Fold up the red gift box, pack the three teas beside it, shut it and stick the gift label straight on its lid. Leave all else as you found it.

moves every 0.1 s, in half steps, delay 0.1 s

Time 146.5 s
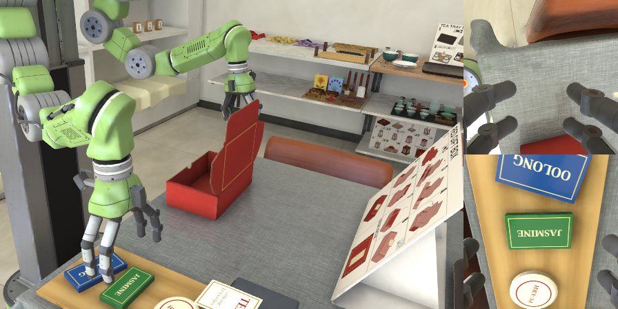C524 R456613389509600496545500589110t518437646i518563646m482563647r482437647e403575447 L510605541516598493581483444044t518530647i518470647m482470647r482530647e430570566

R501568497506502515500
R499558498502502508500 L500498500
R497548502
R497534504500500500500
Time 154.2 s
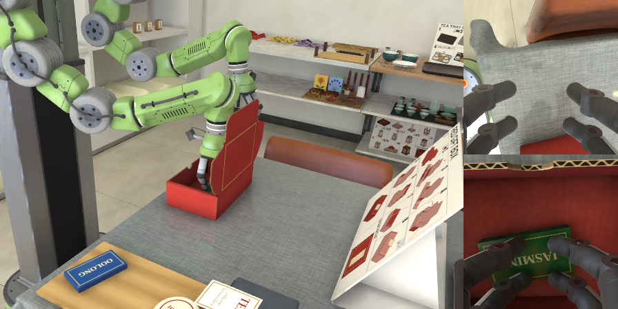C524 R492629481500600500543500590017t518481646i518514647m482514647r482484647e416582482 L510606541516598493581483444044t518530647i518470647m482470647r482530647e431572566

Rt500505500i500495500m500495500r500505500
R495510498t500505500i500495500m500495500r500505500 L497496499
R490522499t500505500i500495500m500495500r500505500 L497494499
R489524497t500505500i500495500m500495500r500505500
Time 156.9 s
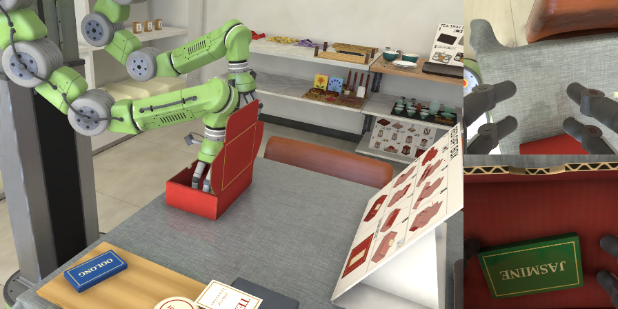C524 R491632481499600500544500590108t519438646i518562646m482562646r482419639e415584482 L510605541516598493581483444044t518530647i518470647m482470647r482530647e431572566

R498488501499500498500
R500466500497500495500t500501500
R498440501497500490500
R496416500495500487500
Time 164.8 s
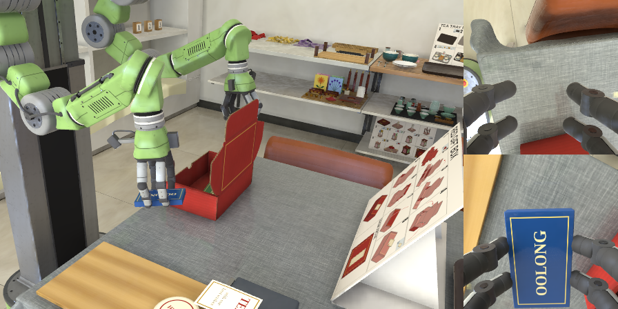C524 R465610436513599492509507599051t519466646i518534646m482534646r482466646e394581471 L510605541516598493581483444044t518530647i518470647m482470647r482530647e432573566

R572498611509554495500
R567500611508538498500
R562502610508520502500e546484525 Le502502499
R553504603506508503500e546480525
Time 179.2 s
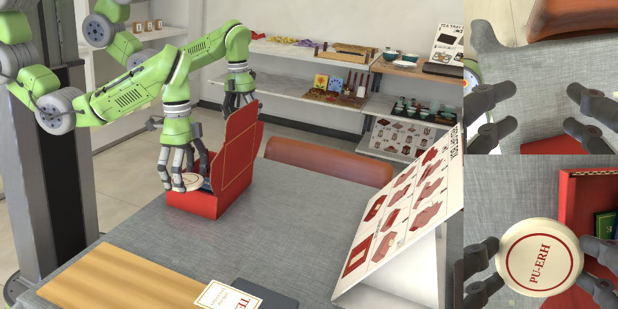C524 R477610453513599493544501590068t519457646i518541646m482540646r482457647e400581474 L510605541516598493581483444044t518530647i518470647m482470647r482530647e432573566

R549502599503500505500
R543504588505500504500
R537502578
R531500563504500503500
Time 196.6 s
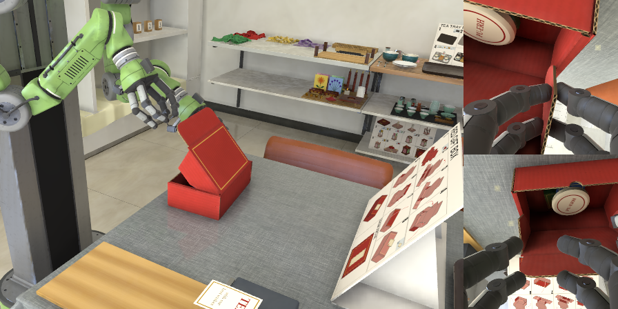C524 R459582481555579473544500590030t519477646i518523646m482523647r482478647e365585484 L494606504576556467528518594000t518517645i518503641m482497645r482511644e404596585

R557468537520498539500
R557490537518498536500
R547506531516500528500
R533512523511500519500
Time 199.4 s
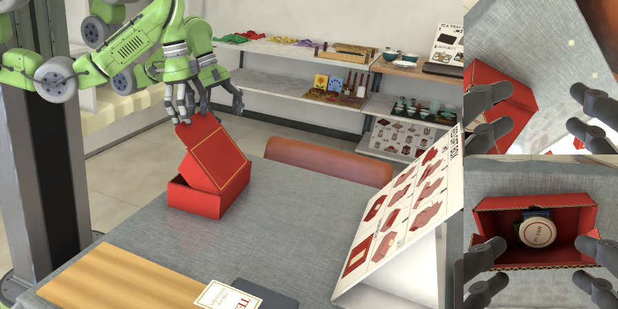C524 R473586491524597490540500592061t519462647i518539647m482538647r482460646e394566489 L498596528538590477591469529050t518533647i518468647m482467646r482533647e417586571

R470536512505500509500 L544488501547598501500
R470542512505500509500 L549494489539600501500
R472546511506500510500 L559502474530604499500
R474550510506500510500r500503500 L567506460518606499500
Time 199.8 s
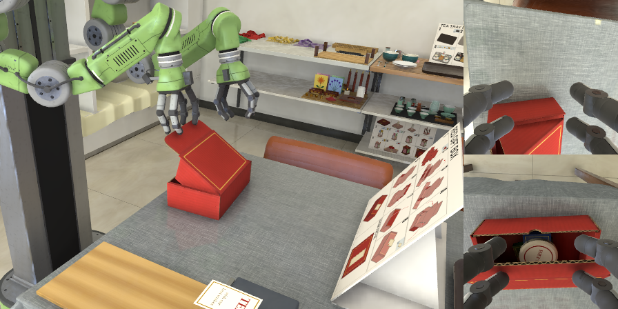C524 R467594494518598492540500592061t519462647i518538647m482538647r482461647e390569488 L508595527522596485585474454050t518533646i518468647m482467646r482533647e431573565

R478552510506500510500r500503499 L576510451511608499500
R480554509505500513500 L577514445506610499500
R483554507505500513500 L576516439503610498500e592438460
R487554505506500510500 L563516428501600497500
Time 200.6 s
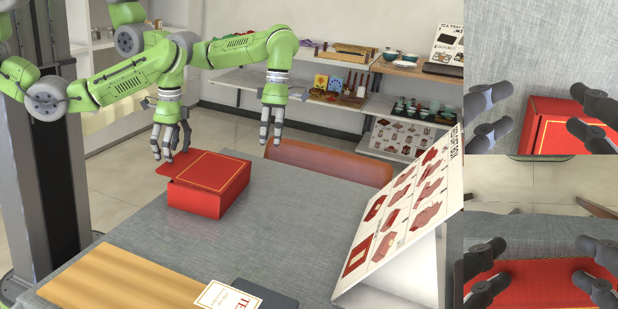C524 R461615496504600498540500592061t519462647i518538647m482538646r482463646e387578488 L527602497498598478477478405050t518533646i518468647m482467646r482533647e461554548

R500458500499500498500 L459538395489522492500
R502458499498500497500 L463546413490516494500
R502458499498500497500 L469560449491510496500
R502460499498500497500 L474568482
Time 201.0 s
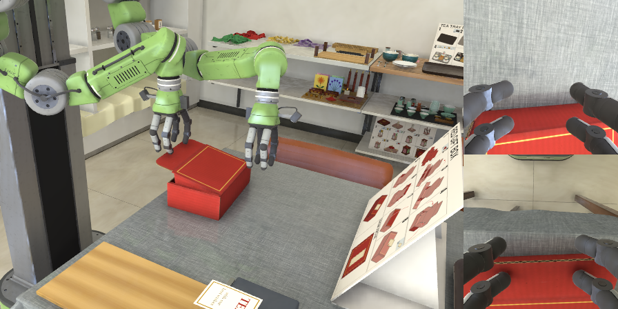C524 R462607496505600498540500592061t519462647i518538647m482538647r482463646e388574488 L519611477498596473463474411050t518533646i518468647m482467646r482533647e459558540

R503460501 L479560500
R495464503 L486544503
R472482511501500502500 L492522502
R455500518503500505500
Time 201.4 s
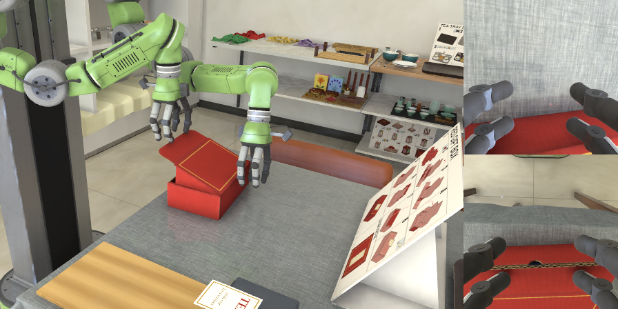C524 R461599496506600497540500592061t519462647i518538647m482538647r482463646e388569488 L516622476498596471462473412050t518533646i518468647m482467646r482533647e456564541

R456520520505500509500 L498500501
R468534513504500511500
R485544506506500515500
R495542503507500517500
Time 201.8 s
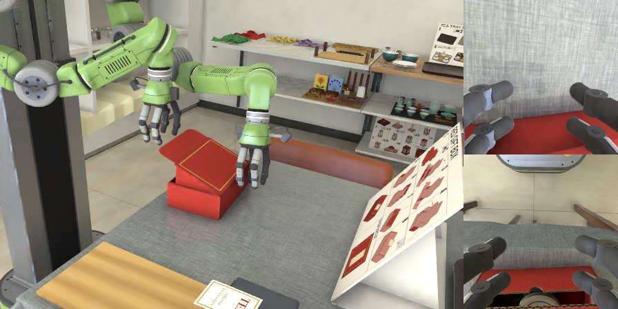C524 R453604500500600500540500592061t519462647i518538647m482538647r482463646e383569488 L516622476499596471462472412050t518533646i518468647m482467646r482533647e455565541

hold
R498506501
hold
hold
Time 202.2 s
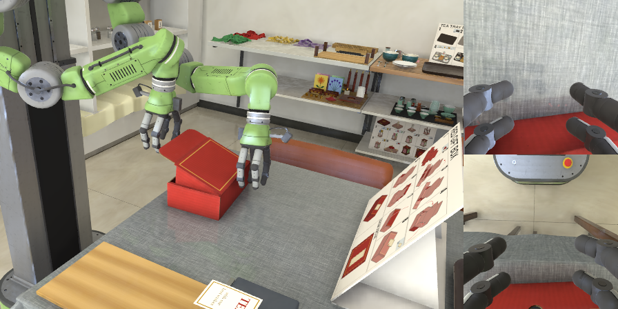C524 R453609500494600503540500592061t519462647i518538647m482538647r482463646e384570487 L516622476499596471462472412050t518533646i518468647m482467646r482533647e455565541

hold
R511488499505500504500 L492498502500498500500
R521476497509498508500 L487498505
R524470498513496511500 L485498506500498500500
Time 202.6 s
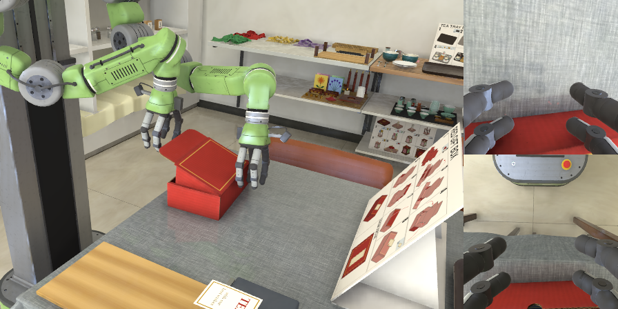C524 R454608500493600504540499592061t519462647i518538647m482538647r482463646e386569487 L516622476499596471462472412050t518533646i518468647m482467646r482533647e455566541

R522474499512498509500 L489500504
R520486498508498507500 L492500502
R514502497505498504500 L493498504
R505516497501500502500 L495498503
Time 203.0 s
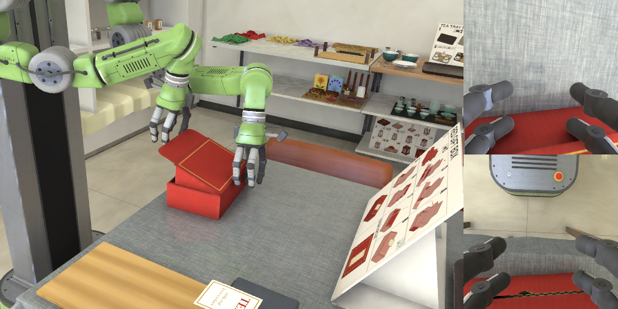C524 R459603499485598512538495592061t519462647i518538647m482538647r482462646e393560487 L514622477499596471463473411050t518533646i518468647m482467646r482533647e453567543

R501524497 Lm500501500
R503530496495502496500
R505530497494502494500
R505520497r500500501
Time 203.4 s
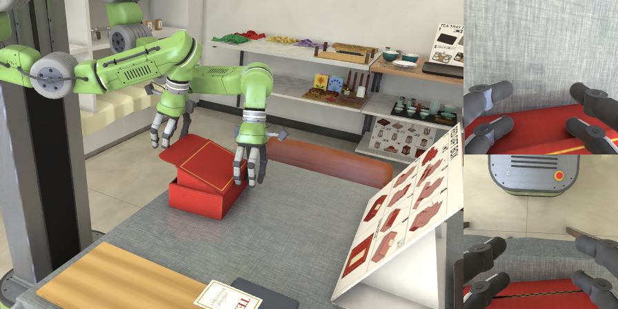C524 R459608500486598511538495592061t519462647i518538647m482538647r482462646e394563487 L514622477500596470462472412050t518533646i518468647m482466647r482533647e453567543

R506508494
R506502494
Rr500501500 Lm500502500
R506502494498502497500
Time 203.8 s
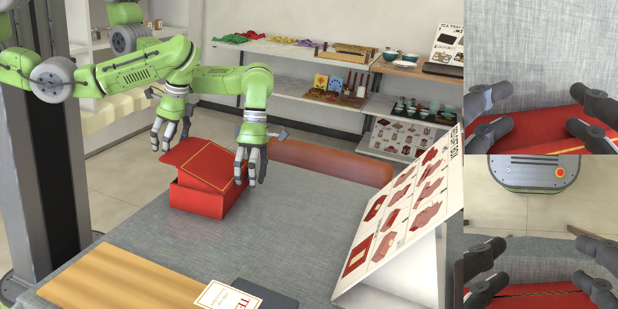C524 R459610500487599511538495592061t519462647i518538647m482538647r482461647e393566487 L515622477499596470462472412050t518533646i518468647m482466647r482533647e454566542

R509512492493502492500e498510501
R514520492491502489500r500502500e494514501
R514514492492502491500m500501500
hold
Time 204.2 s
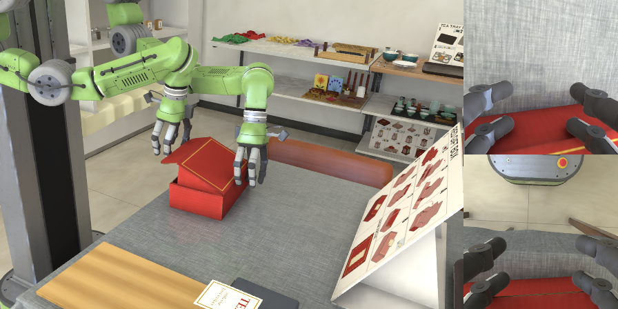C524 R460612499491599508538496593061t519462647i518538647m482538647r482462647e391568487 L515622477499596470462472412050t518533646i518468647m482467647r482533647e454567542

Lm500502500
R502500499
Rr500501499
hold
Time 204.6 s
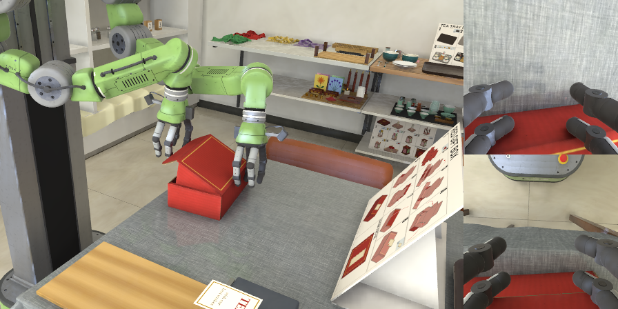C524 R461613499493600506538497592061t519462647i518538647m482538647r482462647e391569487 L514622477499596471462472412050t518533646i518468647m482467647r482533647e453567543

hold
R507508496493502492500
R514516492488502484500r500499500
R520516491490500487500
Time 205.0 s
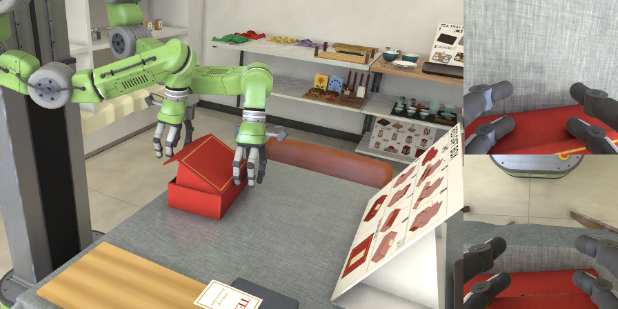C524 R462614498496600504538498592061t519462647i518538647m482538647r482463646e391570487 L514622477499596471462472412050t518533646i518468647m482467647r482533647e453567543

R522512490494500494500
R525500488496502497500
R527490487495502496500
R530488488496502493500m500500501r500499501
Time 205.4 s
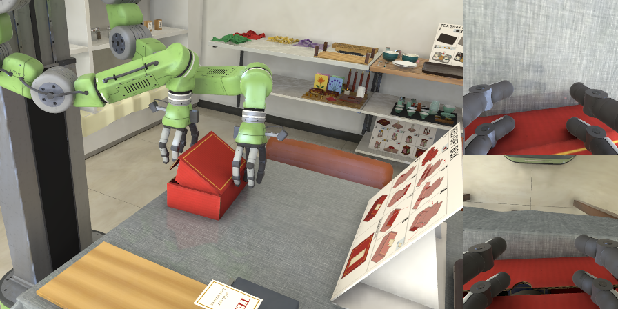C524 R467616496501600500538499592061t519462647i518538647m482538646r482462646e392573488 L514622477499596471463472411050t518533646i518468647m482467647r482533647e453567543

R530494488496500493500
R517496490497500495500m500499500 Lm500501499
R507496496r500501500
Lm500500499
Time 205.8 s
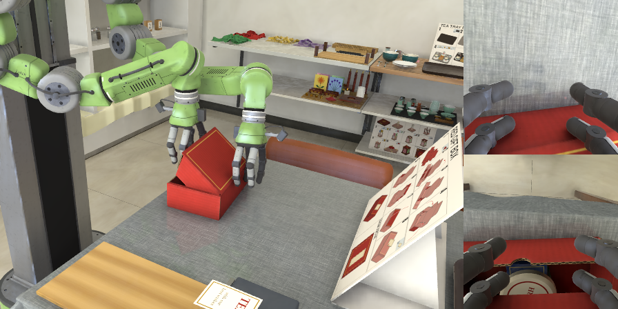C524 R472615494504600498538500593061t519462647i518538647m482538647r482461647e395572488 L514622477499596471463472411050t518533646i518468647m482468646r482533647e453567543

hold
R497500499499502498500 L496496500m500499500
L496480500502498499500
R499502498498502497500 L494462501503498498500m500499501
L484450504507500496500
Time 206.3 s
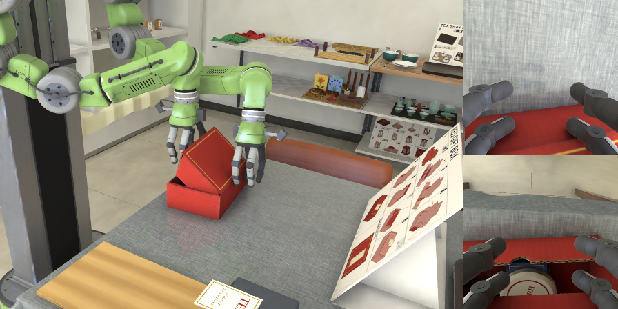C524 R473615494505600498538500592061t519462647i518538647m482538647r482462647e395573488 L513621477499596471463473411050t518533646i518468647m482467646r482533646e453567543

R498500501 L471448509511500496500
L459452514
L455458518
L453464519503500501500m500501500
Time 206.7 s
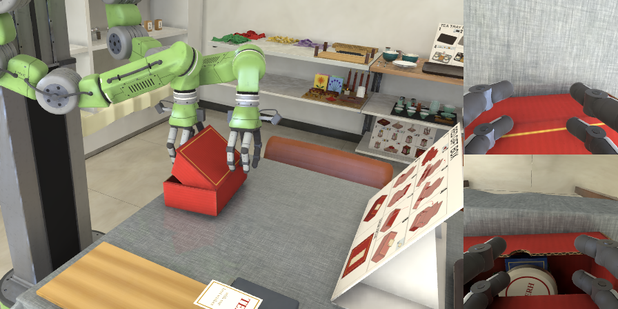C524 R473615494507600497538500592061t519462647i518538647m482538647r482462647e395573488 L509611479502597476462478410050t518533646i518468647m482466647r482533646e449565543

R498500501 L455470518
R498502501500500496500 L467488514e479498512
R498502501498500492500 L478508510e485500511
R497502502495500487500 L485516506
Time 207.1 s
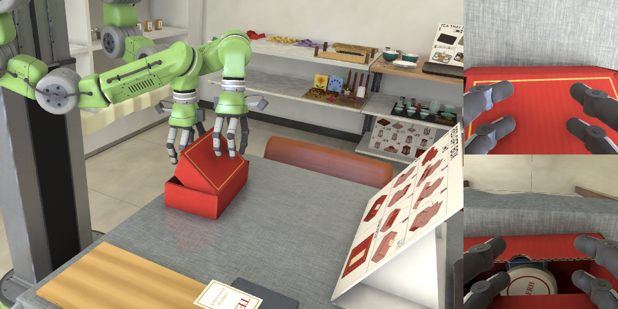C524 R473615494508600497539500592061t519462647i518538647m482538647r482462647e394574488 L500605483502597476462479410050t518533646i518468647m482468646r482533646e443565547

R497502502493500483500m500501500 L484520504
R492502502492500482500 L486522503m500497501
R490500503493500483500 L486522503m500496501
R493500504496500489500 L490516503
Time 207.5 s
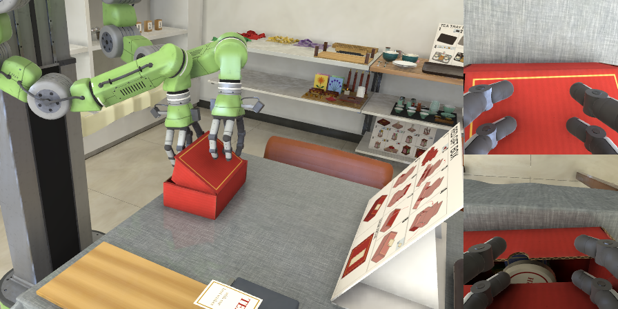C524 R472616494518598493538500592061t519462647i518538647m482538647r482462647e388578488 L498607484502597477462479410050t518533646i518468647m482469646r482533646e441566548

Lm500496501
R500498500r500500499 Lm500495501
hold
Lm500494502
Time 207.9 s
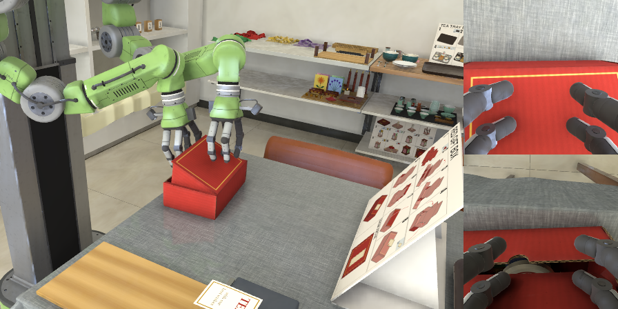C524 R471617494522597491538500592061t519462647i518538647m482538647r482462646e385579488 L498608484502597477462480410050t518533646i518468647m482469646r482533646e441566548

R495496503r500499500 L493512504500498500500
R489496504500498500500 L490516506500496500500
R483496507 L487520505m500493502
R480494509 L489522504
R475490509502500503500m500500499 L490522506m500492502
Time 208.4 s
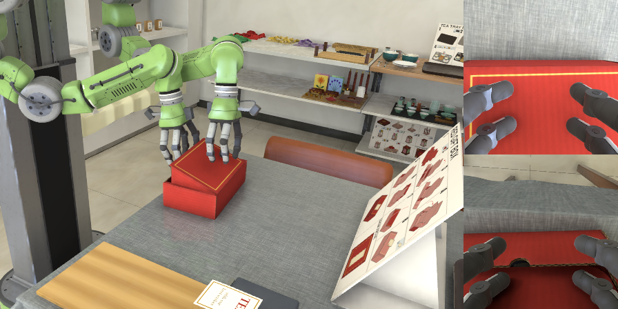C524 R469616495522597491537500593061t519462647i518538647m482538647r482462646e383579488 L497609484503597477463480409050t518533646i518468647m482469646r482533646e440567549

R472486511504500507500 L491522505
R470478512505500509500 L493520504m500493501
R473470513502500508500 L495520503
R482478508501500506500m500500501 L496516505
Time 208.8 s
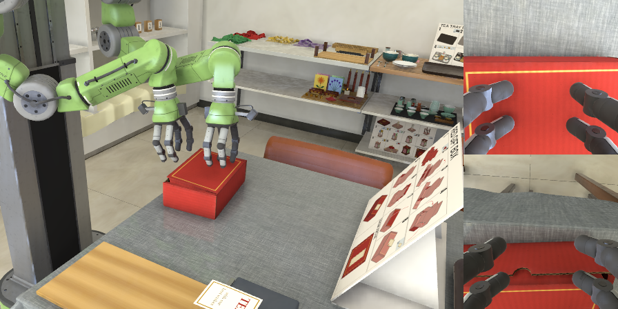C524 R464613497519598493537499593061t519462647i518538647m482538646r482462646e381578487 L495612485502597477463480409050t518533646i518468647m482467647r482533646e438569550

L497514504
L499512503m500495500
L498512501
Lm500495501
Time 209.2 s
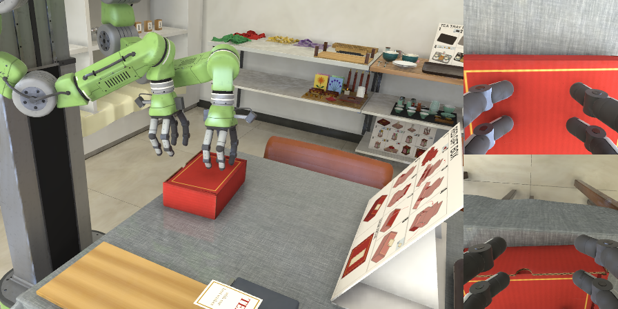C524 R461611498517598494537500593061t519462647i518538647m482538647r482462646e381576488 L495614485502597477464480409050t518533646i518468647m482466647r482533646e438570550

L498510501498500501500
Lm500496501
hold
R498496497500496500500t500503500i500497500m500497500r500503500 L499506503t500497500i500503500m500500501r500497500
R498488471497476502500t500508500i500492500m500492500r500508500 L500486504498496501500t500492500i500508500m500507501r500492500
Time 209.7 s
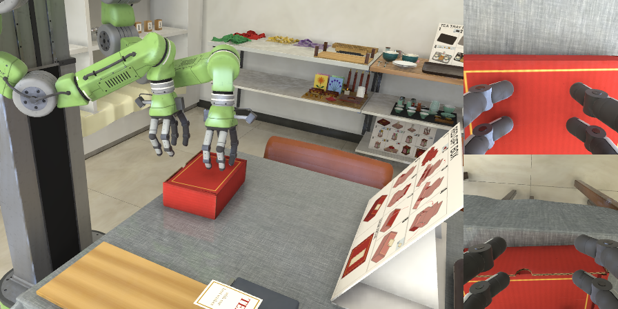C524 R462611498516598494537500593061t519462647i518538647m482538647r482462646e381576488 L495614485502597478464480409050t518533646i518468647m482466646r482533646e438570550

R498478444490450503500t500504500i500495499m500494499r500505500 L501462511498486501500t500488500i500512500m500511501r500488500
R501472419487428505500t500515497i500478495m500478495r500522496 L508446530500456504500t500488500i500512500m500512500r500488500
R503470404485414506500t500503500i500497500m500497500r500503500 L514448554504426507500t500495500i500505500m500511500r500495500
R514472398485406506500t500503500i500496500m500496500r500504500e522476486 L519464574505406509500t500496500i500504500m500506500r500495500
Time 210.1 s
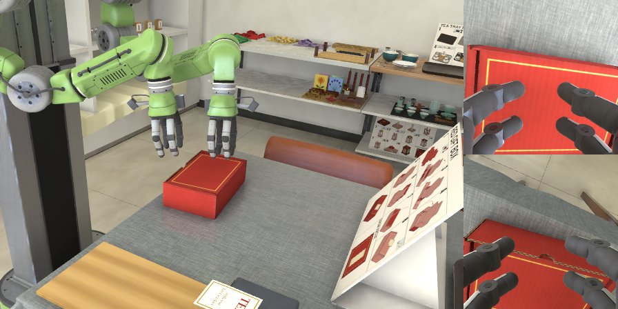C524 R462606485516599494498506600036t519473645i518525645m482524645r482475645e380572486 L496607489504598478484479403025t518520647i518479647m482477647r482521647e438568551

R525476401486404508500t500497501i500505502m500506502r500495502e540486482 L520482589505402509500t500497499i500504499m500503499r500496499
R531484409486412508500e550488479 L518496605502412508500t500491497i500513496m500511496r500487496
R533488420488422507500m500502501 L515502616503426505500t500498499i500503499m500504499r500497499
R527490434489434504500e541484479 L509504619504440503500t500494498i500509497m500511497r500491497
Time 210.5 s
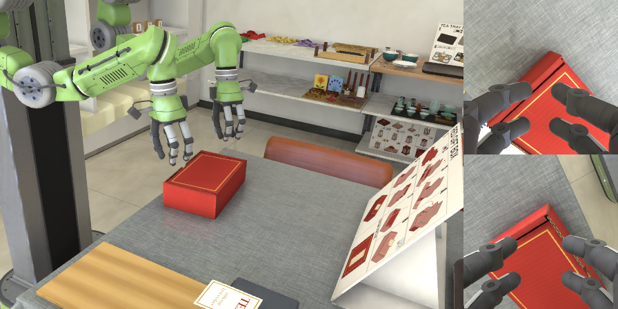C524 R467602465514599496437512577039t519472646i518527646m482528646r482472647e386568482 L500603509511598485547481414012t518514645i518487645m482485645r482514645e434569558

R521492447490446503500e533490481 L508506617503448501500t500504502i500494502m500495502r500506502
R510496469494468501500 L505506607503456501500m500495502r500505502
L506506596503460501500
R500498500 L506506579503466501500
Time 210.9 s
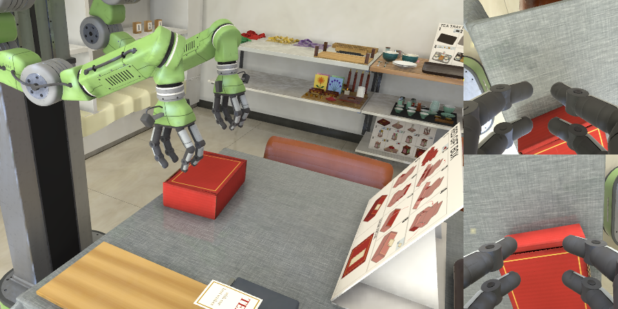C524 R471601456513599496416513553040t519472646i518528646m482528647r482472647e393565478 L502604530515598489572482433015t518516646i518485646m482485646r482515645e428572566

L504506564503474501500
L501504538503486501500
hold
hold
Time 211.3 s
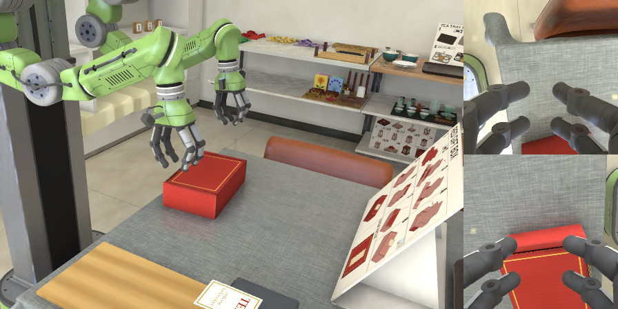C524 R471601456513599495416514552040t519472646i518528646m482528647r482472647e393565478 L503605543516599493584483448019t518518647i518482646m482483647r482517646e425573570

hold
hold
L499498503 B500499500
L501500506 B500497500
L503500510 B500495499
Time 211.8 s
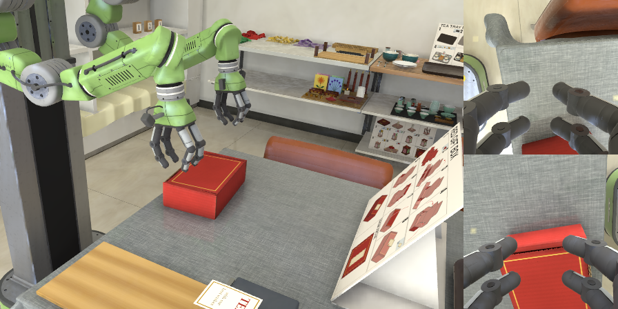C524 R471601456513599495416514553040t519472646i518528646m482528647r482472647e393565478 L503605543516599494584483448019t518518647i518482646m482483647r482517646e425573569

L503498514500498500500 B500493499
L504498519 B500491499
L506498522 B500490499
L507498524 B501488498
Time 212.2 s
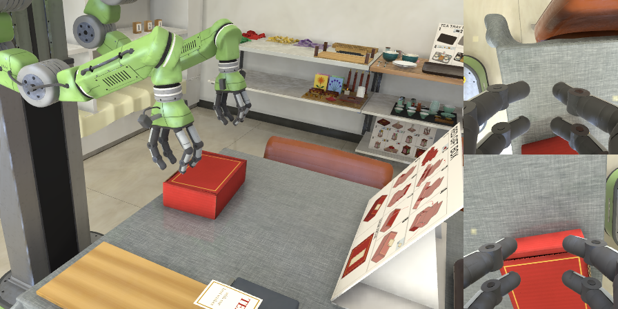C524 R470601453513599495416514553040t519472646i518528646m482528647r482472647e392565476 L503605543516599493584483448019t518518647i518482646m482483647r482517646e425573567

L508498527 B501487498
L509500529 B501486498
L511498533502498499500 B500485497
L511498535 B500484497
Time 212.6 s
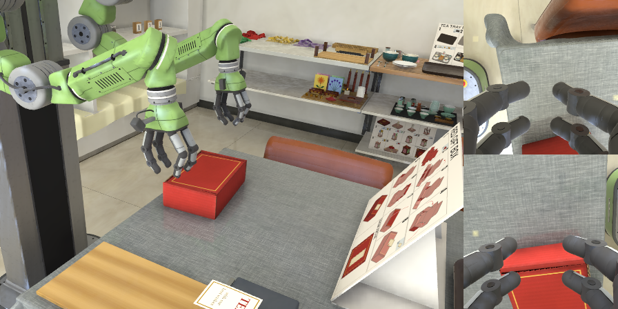C524 R467601448513599495416514553040t519472646i518528646m482528647r482472647e389565471 L503605543515599493584483448019t518518647i518482646m482483647r482517646e423572563

L510498534 B500483498
L511498535 B501483498
L512498534499498498500 B501483497
L511498533 B501484497
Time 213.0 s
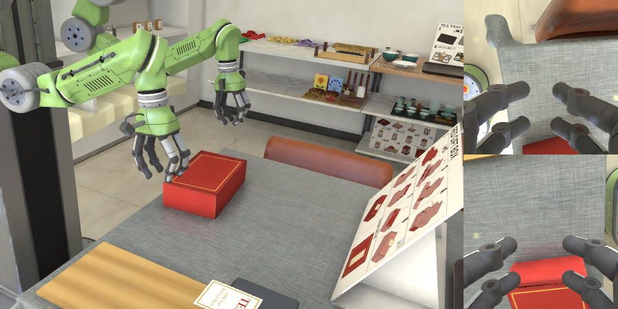C524 R464601441514599495417514554040t519472646i518528646m482528647r482472647e386565464 L503605543516599494584483448019t518518647i518482646m482483647r482517646e422572557

L510500534 B500484498
L510498534 B500485498
L508498530 B500486498
L508498527500498500500 B501487498
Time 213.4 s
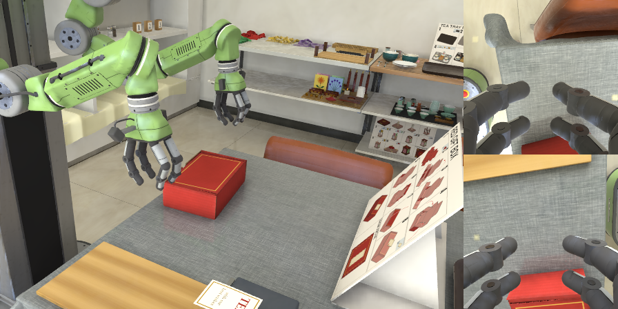C524 R460601434513599495417514554040t519472646i518528646m482528647r482472647e382565458 L503605543516598493584483448019t518518647i518482646m482482647r482517646e421572552

L508500523 B501489498
L506500519 B501491499
L505500518 B500492499
L503498514 B500494499
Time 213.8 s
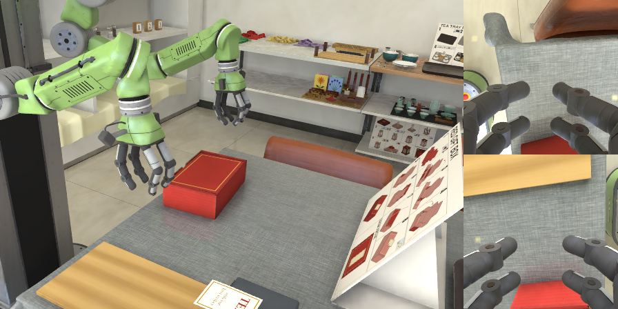C524 R458601429513599495418514555040t519472646i518528646m482528647r482472647e380566454 L503605543516598493584483448019t518518647i518482646m482482647r482517646e421571549

L500498509 B500496499
L498498505
hold
hold
